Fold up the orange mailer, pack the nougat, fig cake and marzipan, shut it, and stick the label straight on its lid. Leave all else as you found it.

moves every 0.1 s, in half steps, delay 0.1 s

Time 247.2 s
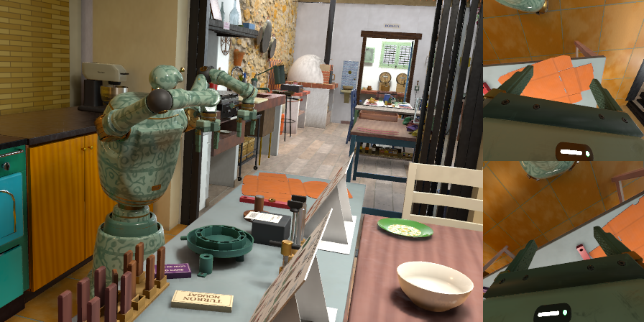C512 R471601755500600500557500582110e429546696 L514598849501600499557500582110e456527890

hold
R497492500 L497492500
R496476502e488468508 L496478502e493476499
R496458502499500499500e481446515 L497460503499500499500e493458499
R497448503e480440517 L497450503e496448502
R499454501e482446514 L499452501e501452501
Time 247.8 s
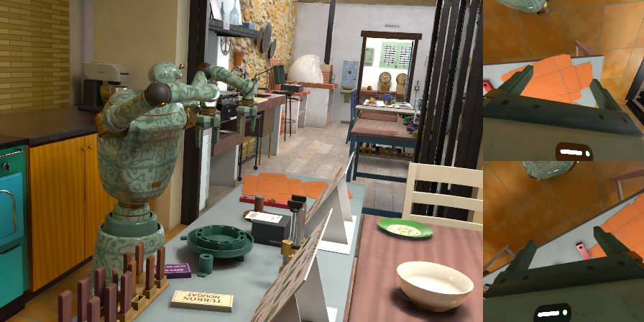C512 R470594756500600499557500582110e426537699 L513590849501600499557500582110e455520890

R503464497e485454511 L501462499e507456504
R503482497501500501500e490470508 L503480497501500501500e513470504
hold
hold
hold
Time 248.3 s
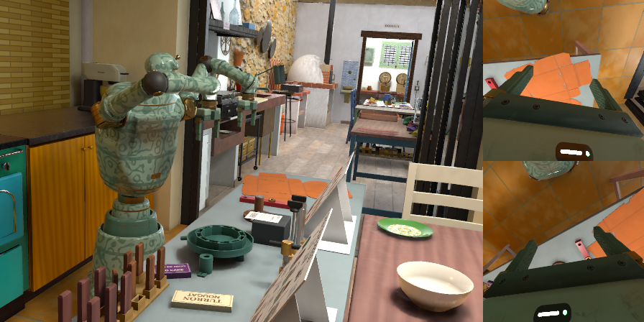C512 R471589756500600500557500582110e424531701 L514586849500600499557500582110e457513891

hold
hold
hold
B502500503
B505501506
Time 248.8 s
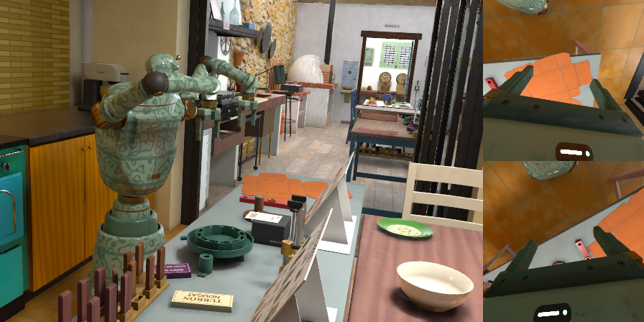C512 R471589756500600500557500582110e424531700 L514585849501600499557500582110e457513891

B508501510
B510501512
B512501515
B515502518
B517502521
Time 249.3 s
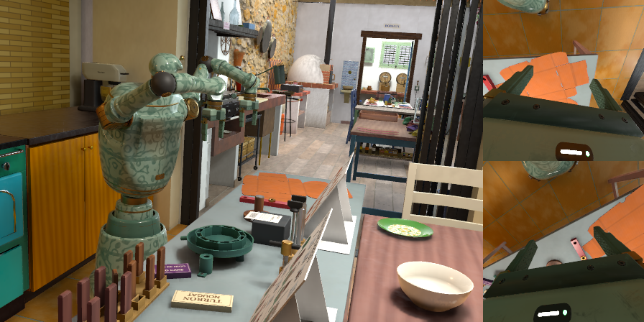C512 R480589758500600500552500585110e434531700 L517585853501600499552500586110e457513892

B519503524
B521503526
B523503528
B524503530
B525504532
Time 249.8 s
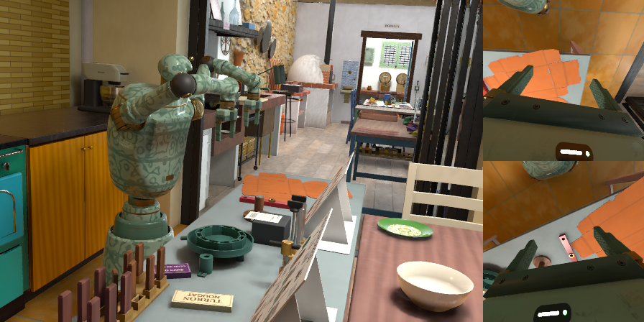C512 R493589762500600500544500590110e454531701 L521585861501600499544500590110e459513894

B526504534
B527504535
B528504535
B529504535
B529504536
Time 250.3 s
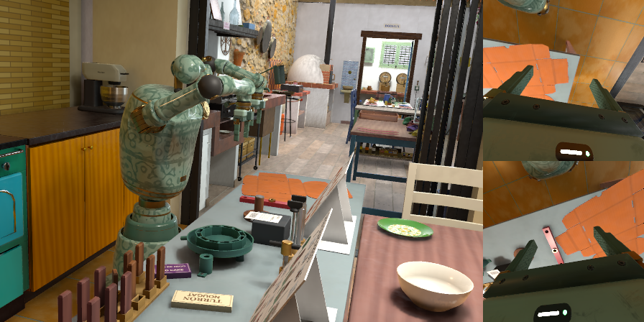C512 R511589771500600500532500595110e480531705 L526585872501600499532500595110e460513897

B529504537
B529504536
B529504535
B528504535
B527504534
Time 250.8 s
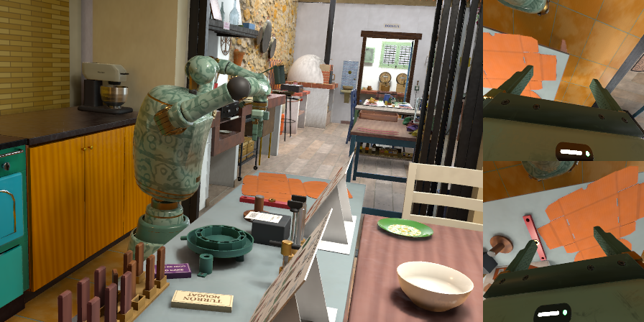C512 R528589782500600500520500598110e506531713 L530585885501600500519500598110e461513900

B525503532
B524503530
B523503529
B521503527
B519503524
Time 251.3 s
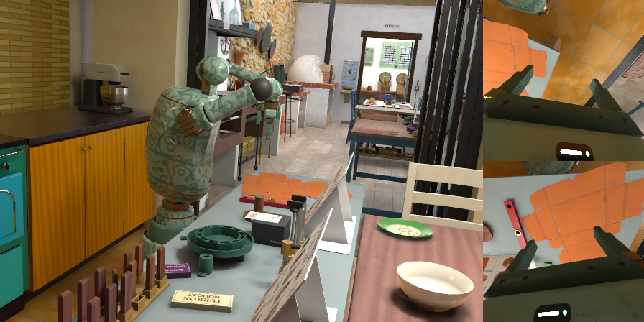C512 R541589793500600500509500600110e527531722 L532585895501600500508500600110e461513903

B517502521
B515502519
B513501516
B511501513
B508501510
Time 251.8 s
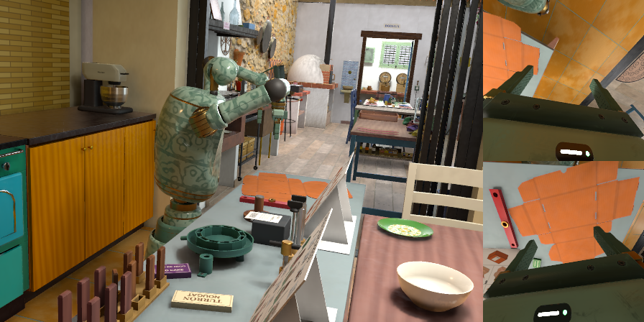C512 R548589800500600500502500600110e539531728 L532585902501600500501500600110e461513905

B505501506
B503500503
hold
hold
hold
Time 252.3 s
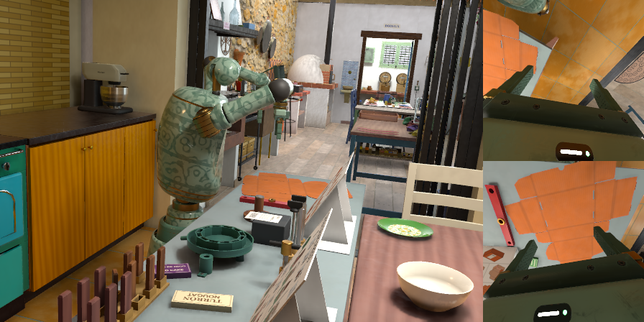C512 R549589801500600500501500600110e541531729 L532585902501600500501500600110e461513905

hold
R500538494506500500460 L529524480503500500460e535522527
R499578489508502500460 L559546459503502500460e572540546
R501598487511502499460 L576560450503502500460e595534535
R499594489511502499460 L576558453503500500460e600516510
R497592486511502499460 L571556451504500498460
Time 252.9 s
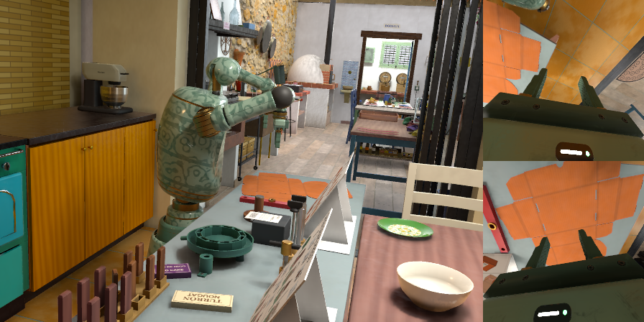C512 R550605800500600506502494600041e546542723 L544595895500600502502498600047e479519911

R498592487511502499471 L573556450504502498468
R501594487511502499500 L576556450504502498500e603520485
R501594487513502501500 L576558450503502497500e600536488
R498592487511502499500 L574558451503502497500e596542484
R497586489511502499500 L573556450504502498500e594550480
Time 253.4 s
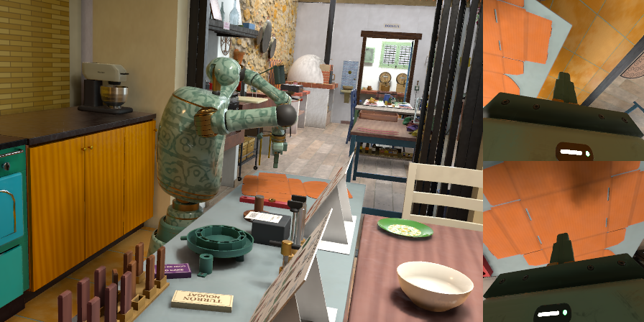C512 R550632796501598517504483598000e549559716 L565611881500600506503494600000e507525906

R497554492 L573556450e590560479
L573558450503502497500e585566475
R500500500501500499500 L574558451503502497500e579568469
L574558451503502497500e577560454
L576558450504502498500e574560448
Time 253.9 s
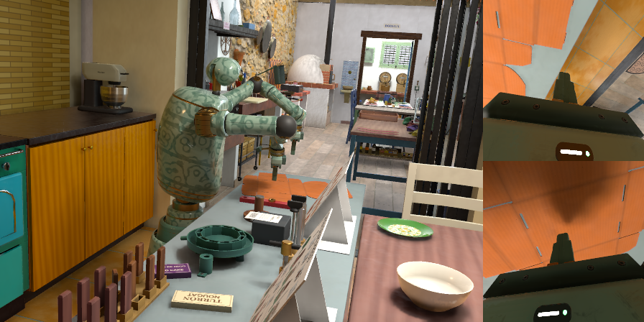C512 R549639795501598521504479598000e549565714 L582625869500600509504491600000e529541897

L574556448e567568444
L573556447503502497500e557596455
L553544462e537592474
L526524483e515554492
Le501516501
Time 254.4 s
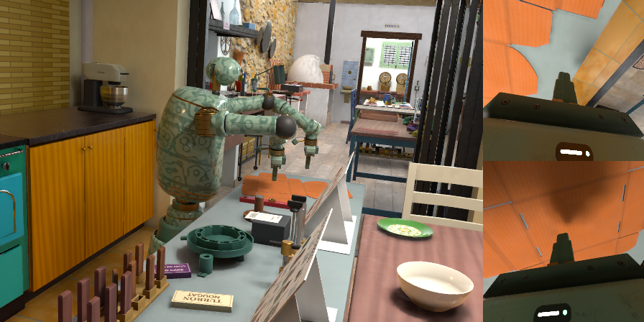C512 R550639795501598521504479598000e549565714 L600638858500599512505489599000e541560888

hold
hold
R497534500 L467476516
R494564500 L435450533
R492560500 L418438542
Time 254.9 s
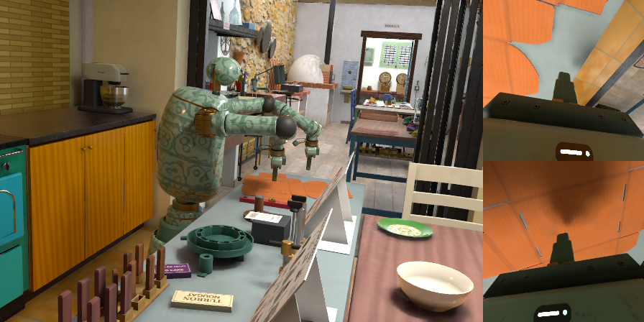C512 R550644795501598521505479598000e549569715 L595635860501599512505488599000e536555894

R494538500 L417440541e435462568
R500520497 L414446541e430474568
R504512498 L413452542e422484565
R530512497 L412458547e419490562
R559512497 L410464548e414498559
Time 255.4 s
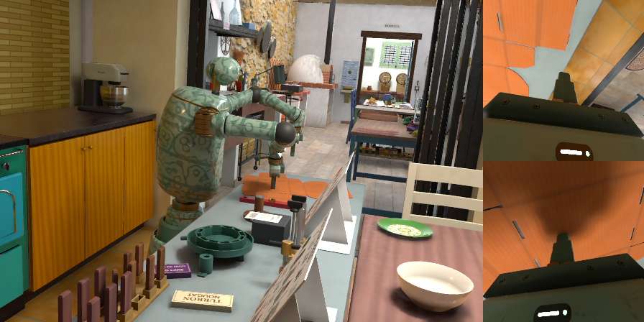C512 R551649795501598521504479598000e549571715 L571620872502599511505489599000e517549912

R573512497 L410468548e411514557
R575512498 L410470548
R575512498 L409470550
R571514497 L414474546
R544516497 L446484529
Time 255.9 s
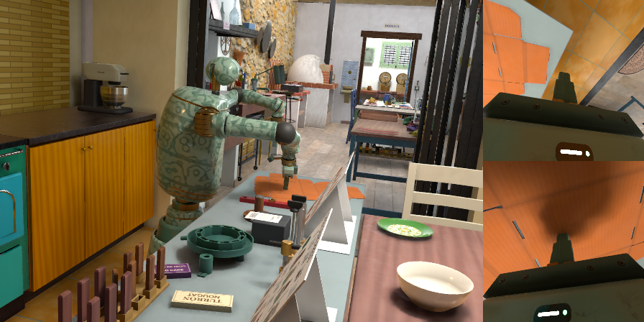C512 R569649795500598521504479598000e550572718 L547612885502599511505489599000e491556926

R515520498
R503520497
hold
hold
hold
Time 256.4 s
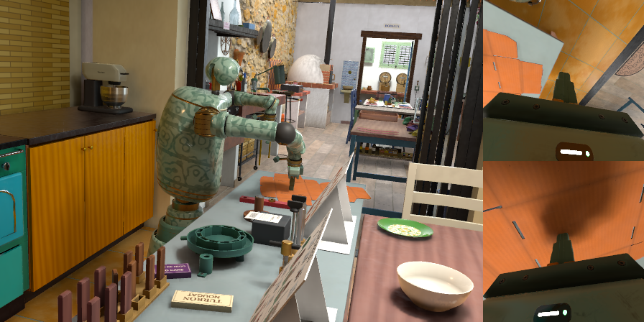C512 R570649795501598522504478598000e550572718 L545611886501599512505488599000e489558926

hold
hold
hold
L504500501
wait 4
L501500501500498500500
L502500507500496500500
L501500511500494500500
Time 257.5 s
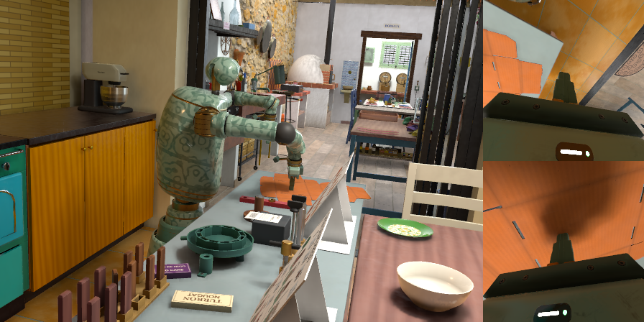C512 R570649795501598522504478598000e550572718 L545611887501599512504488599000e489558927

L499502516497492500500
L501504520497490500500
L500506524497488500500e482510502
L500508524497488500500e479510502
Re501510501 L498510523496486499500e479514505
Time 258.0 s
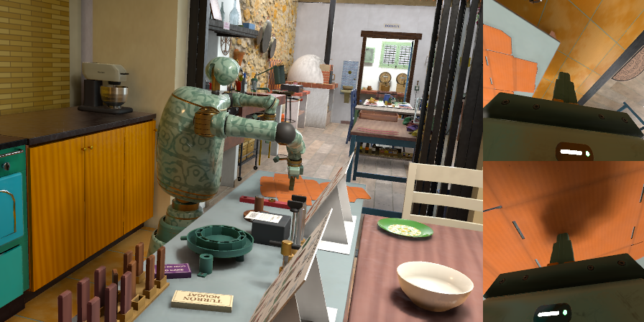C512 R570649795501598522504478598000e549572718 L545612892500600510495491599000e485561928

L498514523494486500500e480524504
L501516520492486500500e482530505
L501522517492486500500e485530502
L503524511492486500500e487532499
L507528504489488501500e492524500
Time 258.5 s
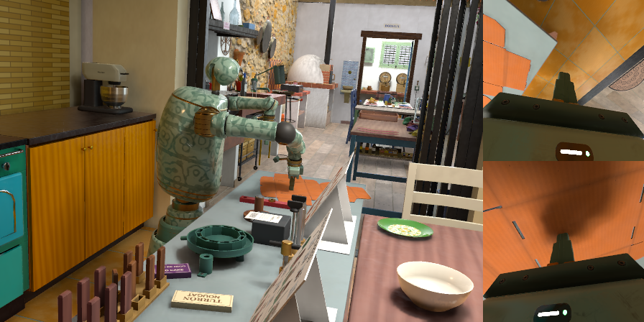C512 R570649795501598522504478598000e550572718 L544617897500600502482498598000e480569929

L513530495487492502500e497506500
Re499510504 L515530489487494502500e511554497
L519530479489498501500
L532534465487502502500e538582488
L543536450487506502500e552566485
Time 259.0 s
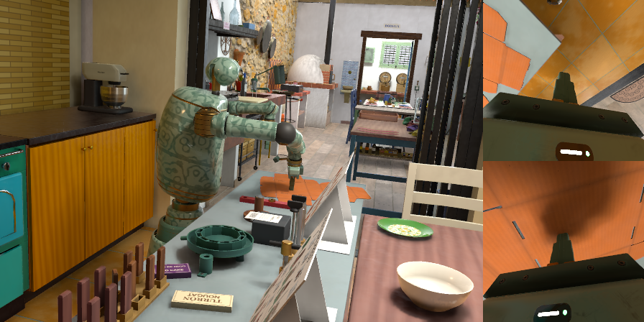C512 R571649795501598521504478598000e550572718 L547624895499600491476508597000e482579928

L546528447490508502500e560544482
L540518453496510502500e553526483
L538512456497510500500e553516483
L540508456500512500500e554508482
L542504457503512500500e559498480
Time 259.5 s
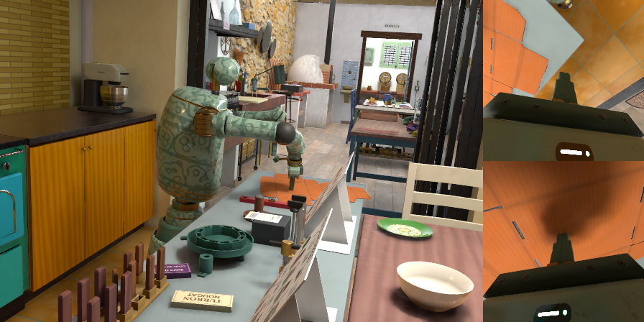C512 R571649795501598522504478598000e550572718 L556629884496599487484513598000e497586923

L541498461506514500500e557492479
L538494464507514498500e554488479
L537490469511512497500e550480481
L536488476513510498500e547474481
L533486481514510497500e544470481
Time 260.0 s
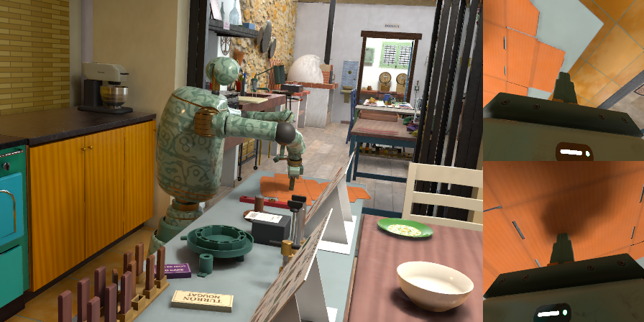C512 R571649795501598522504478598000e550572718 L566628874496600495495505600000e511582918

L529484486514510497500e536470484
L527484492514508497500e530472484
L524484495511506497500e528470485
L520484496511506497500e522472488
L517488499510504498500e518480489
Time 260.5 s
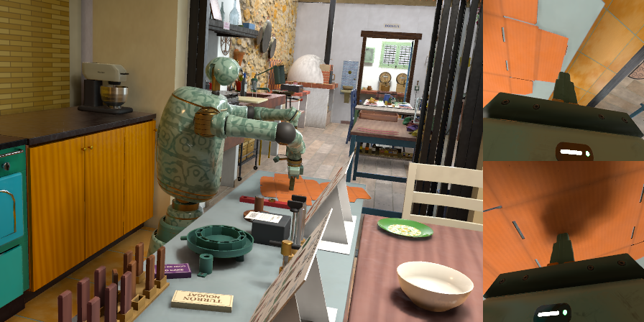C512 R571649795501598522504478598000e550572718 L573623871499600508503492600000e519574914

L514490499507502498500e514486491
L510492501504502498500e507490495
hold
hold
hold
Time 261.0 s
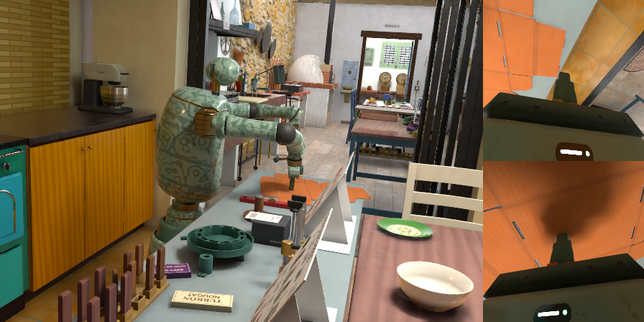C512 R571649795501598522504478598000e550572718 L575621872501599512505488599000e521572913

hold
hold
L501502499
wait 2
L530528484
L561556469503498500500
L575568460
L575566460
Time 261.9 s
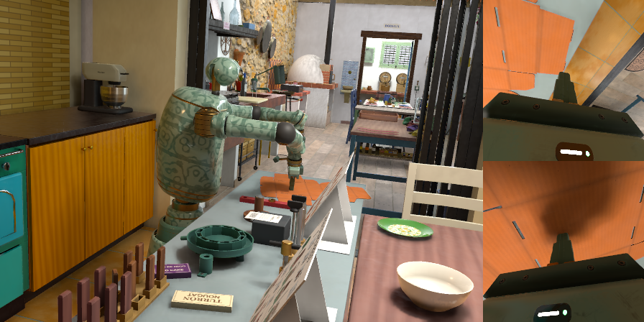C512 R571649795501598522504478598000e550572718 L585630866500599513504487599000e529577905

L573566461
L570566461
L557560468500498497500
L539554478
L521548489
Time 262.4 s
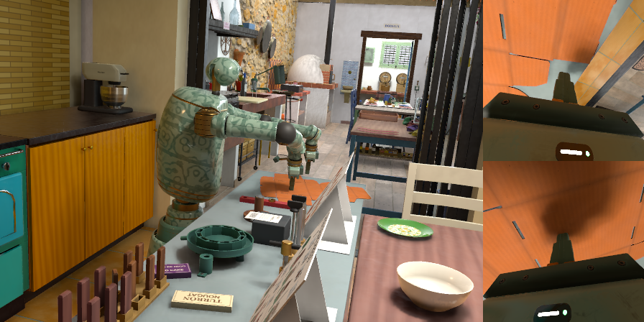C512 R571649795501598522504478598000e550572718 L600646858500599513503487599000e539586889

L510542495
L504526498
L503518500500500500500
hold
hold
L502514483
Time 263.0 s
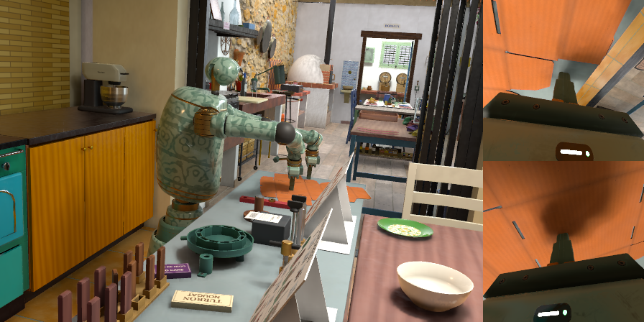C512 R571649795502598522504478598000e550572718 L601650857501599513503487599000e539589887

L503510470
L501506466
L503504476
L502496489
L502486489
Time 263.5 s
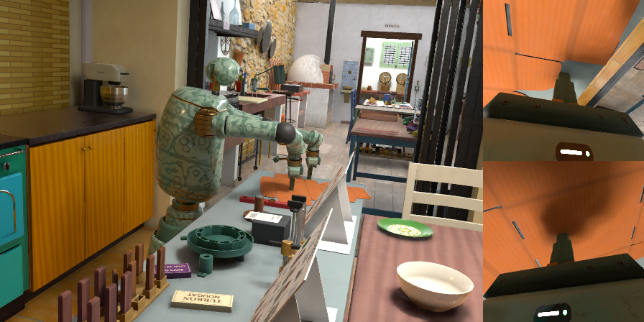C512 R571649795501598521504479598000e550572718 L601650853500599514503486599000e541588885

L501472484
L500464479
L499460469492500500500
L498458458486500501500
L497466446482500502500
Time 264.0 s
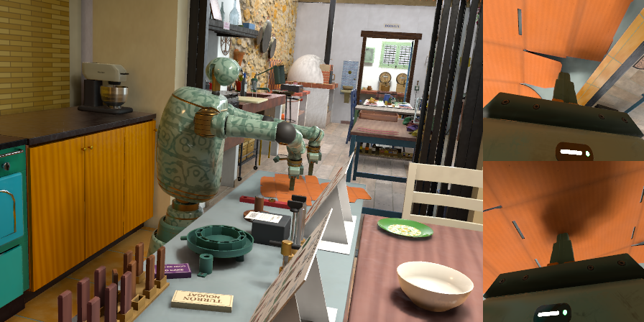C512 R571649795501598521505479598000e550572718 L601641850501599512502488599000e542584885

L496474436480500504500
L495488428485502502500
L498504428
L500508435
L500518438
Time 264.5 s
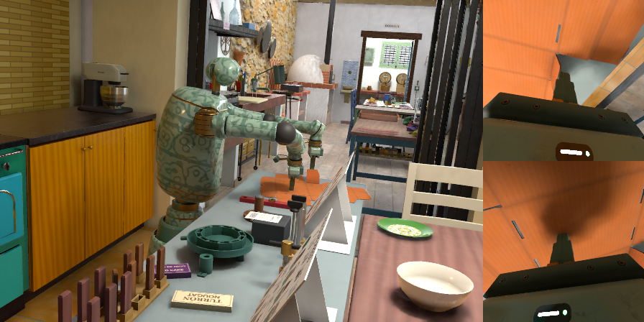C512 R571649795501598521505479598000e550572718 L600636834500600502503498600000e545583878

L500534443
L501546452
L500554465
L500552479
L501534490
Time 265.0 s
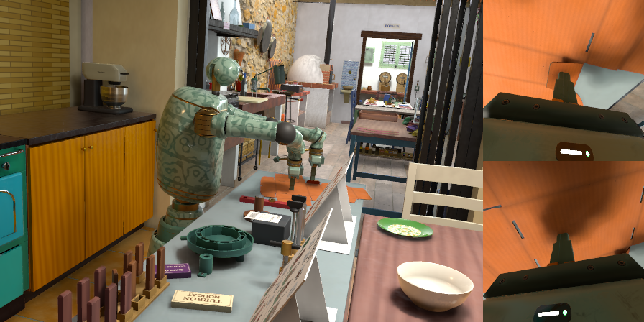C512 R571649795501598521505479598000e550572718 L600646822500600501503499600000e546589869

L500508497
L497476500
L493446502
L476442508
L454462515
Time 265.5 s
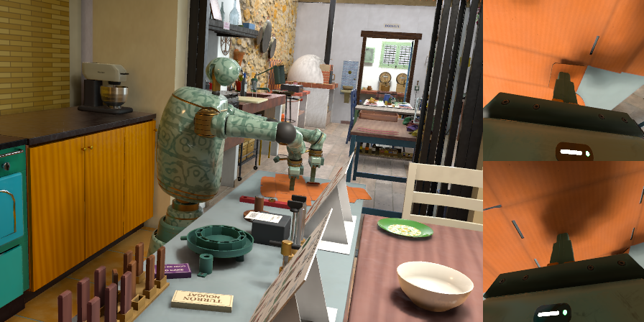C512 R571649795501598521505479598000e550572718 L599640821501600501503499600000e546584872

L433480526
L420488535
L417500549503500503500
L419512562506500503500
L421520569507500501500
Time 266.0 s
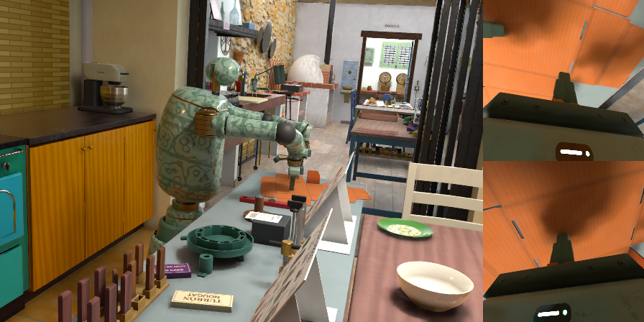C512 R571649795501598521505479598000e550572718 L578637832501600503503497600000e538582891

L421522572507500501500
L420522573509500502500
L423520573509498502500
L421520572507498504500
L424520569506500503500
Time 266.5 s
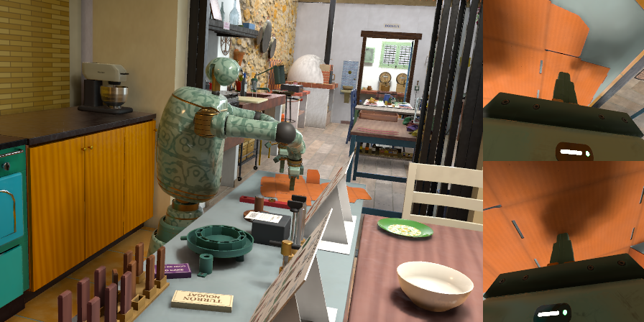C512 R571649795501598521505479598000e550572718 L557642850501600510502490600000e523582909

L440524554506500503500
L459530536504500501500
L481538518
L493540507
L500526500
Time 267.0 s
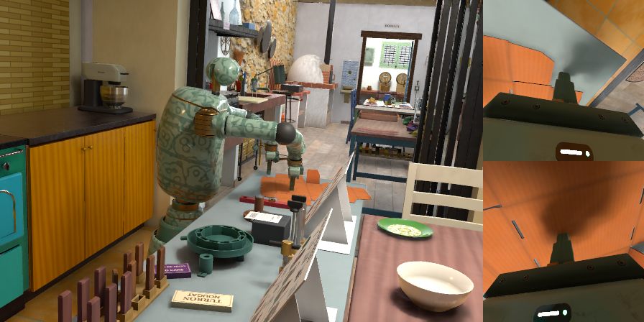C512 R571649795501598521505479598000e550572718 L548649858501599512502488599000e514584915

hold
hold
L506512481501502501500
L511508467501504501500
L511506467499504501500
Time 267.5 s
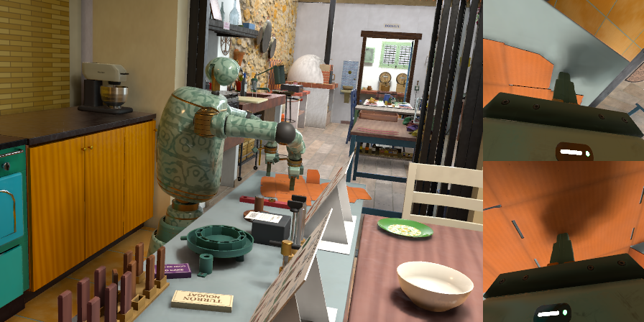C512 R571649795502598521504479598000e550572718 L548650857501599514503486599000e517585913

L508502480
L506496487
L506486487
L505472483
L503462479496500499500
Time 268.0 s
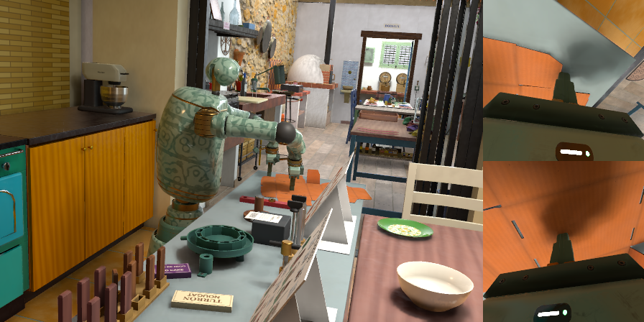C512 R571649795502598521505479598000e550572718 L549648854500599514505486599000e520584912

L503456467490500499500
L504456457484500499500
L502462448482500499500
L502472445482500499500
L500480443487500499500
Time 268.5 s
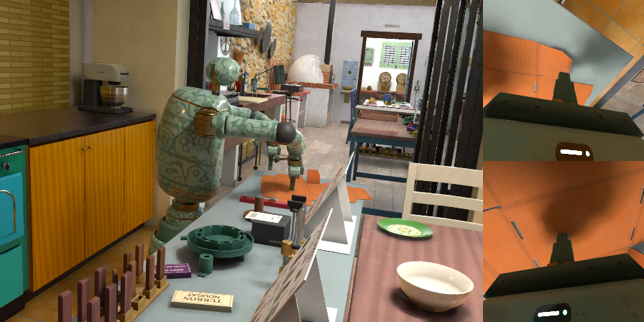C512 R571649795502598521504479598000e550572718 L548638845500600505504495600000e523580910

L499490439e536508463
L498504436
L498520436
L497534443
L499544453
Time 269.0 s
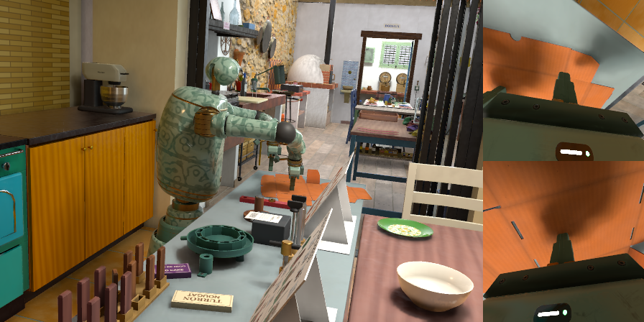C512 R571649795502598521504479598000e550572718 L548638829500600501504499600000e533583898

L498552466
L499552477
L499534489
L501506499
L503466503
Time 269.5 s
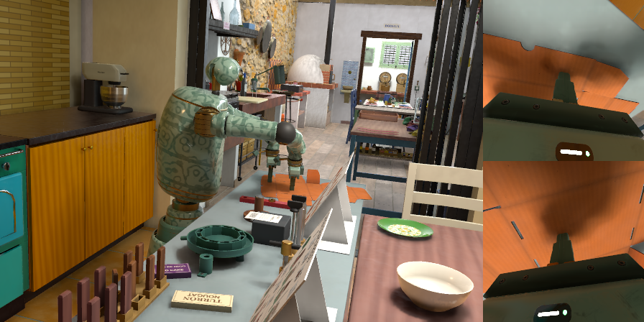C512 R571649795502598521504479598000e550572718 L547649822500600501504499600000e535590893

L509436502
L527440506
R497514500 L549462509499502501500
R497484500 L564480510
R501452496499500501500 L570490507497506500500e505506491
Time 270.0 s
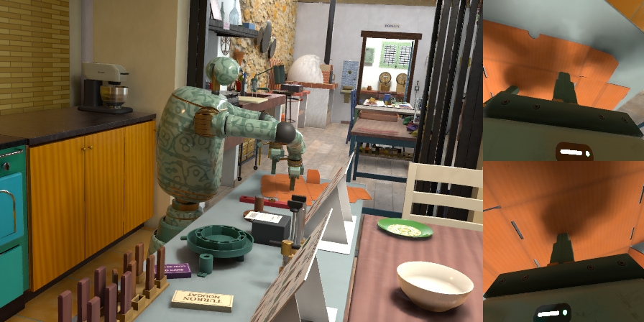C512 R571649795501598521504479598000e550571718 L554637823500600500505500600000e537581893

R513446477494500500500 L554498495493522496500
R525468452489500501500 L533508484488540495500
R539492427485500502500 L523516478484548494500
R551504408480500501500 L521518474484550494500
R555508398477500501500 L519518474484550494500
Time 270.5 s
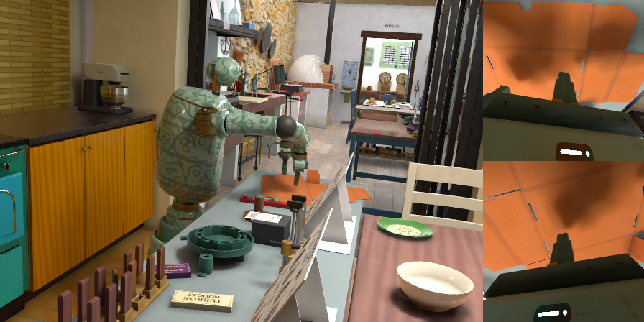C512 R578642783501599512505488599000e549564713 L566638821502600491533508594000e536589892

R555506398477500501500 L519518474484550494500
R556506400477500501500 L517520475481550494500
R554508403477500501500 L516522477483548495500
R543512420480500501500 L512530484488534495500
R531520442486500501500 L507538490496518496500
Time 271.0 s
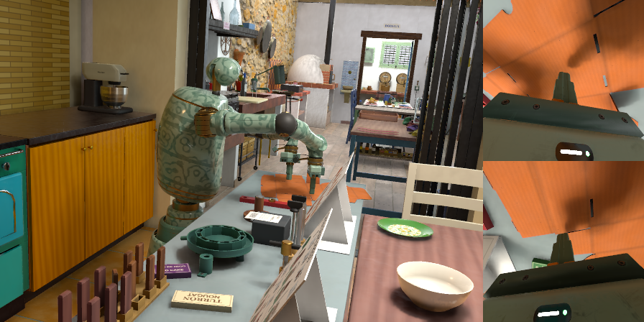C512 R593644756499600491505509600000e548562711 L571645814499597475572518567000e534598889

R516532471 L501544496499506499500
R505538491 L499542499
R500528500499500499500 L497532500500500500500e488524495
hold
hold
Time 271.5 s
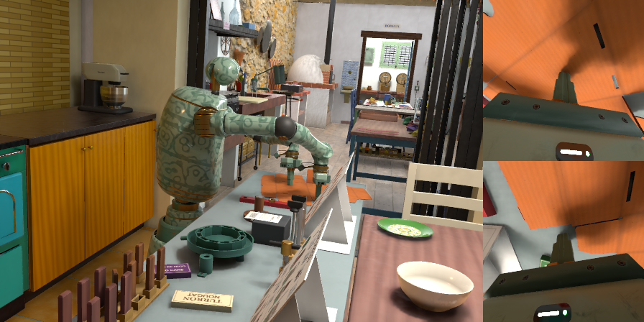C512 R595650752500599488505512599000e549566712 L572649813500597474574518565000e533602888

hold
R508506521
R510504536
R509502535500498500500 L497532500
R505500518
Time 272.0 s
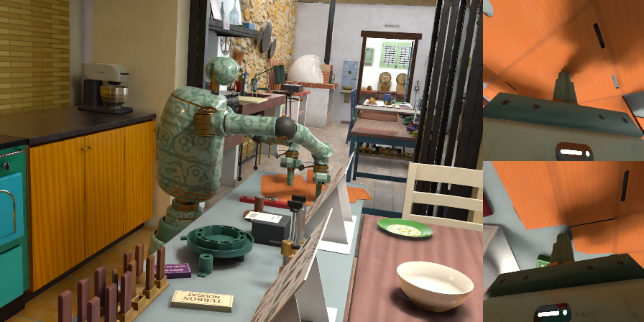C512 R596650756499599487505513599000e549566716 L572649813500597474574518565000e533602888

R503492511
R503482511 L497532500
R504470517
R503464524
R502458534508500500500
